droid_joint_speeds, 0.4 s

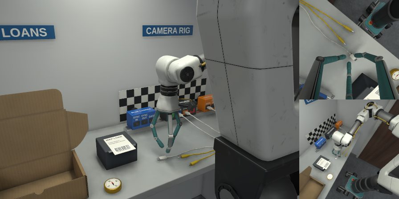R joints 81 38 -113 122 67 -70 -11, 437 -88 50, 0 1 -100, -18 98 1, 27, tips 0 -18 199, 23 13 199, -13 7 199. Torso joints 467. Base. Camera -178 280 481, 85 -41 -33, -43 -90 1

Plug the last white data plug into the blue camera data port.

[0.00, -0.01, -0.01, -0.01, 0.00, 0.01, 0.00, 0.84, 0.000, 0.000, 0.000, 0.000, 0.000, 0.000, 0.000, 0.000, 0.000, 0.000, 0.000, 0.000, 0.000]
